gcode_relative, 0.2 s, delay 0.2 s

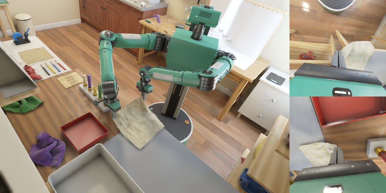R 673 -310 883, 2 19 -98, -43 -89 -18, 2. L 443 -201 881, 15 11 -98, 42 89 17, 2. Base. Camera 1327 8 1727, -72 -17 -67, -35 93 14

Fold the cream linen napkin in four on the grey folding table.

T1 G91 G1 X4.0 Y11.9 Z3.3 A-1.9 B1.0 C0.2 S0.1
T2 G91 G1 X3.5 Y11.6 Z3.7 A-1.6 B0.8 C0.0 S0.0
